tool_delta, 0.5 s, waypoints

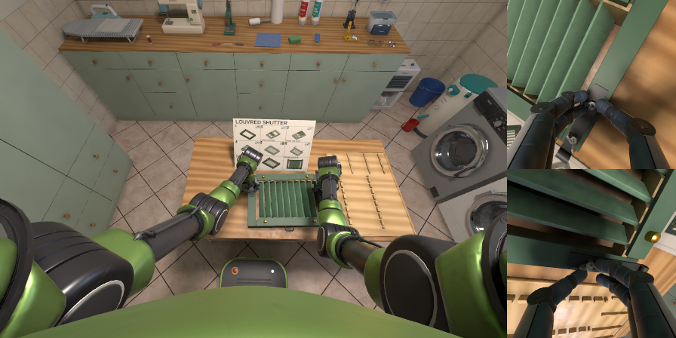R 364 931 413, 11 96 26, -39 -20 90, 11, tips 0 -15 145, 12 14 146, -12 13 146. L -11 932 404, 26 96 -11, -90 20 -39, 11, tips 0 15 145, 12 -13 147, -12 -14 147. Base. Camera 998, 0 87 49, 100 0 0

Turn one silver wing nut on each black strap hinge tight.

R500498500510490547499t500501500i500500501m500500500 L498501499491509547499t500499500i500500500m500502499 B500500500
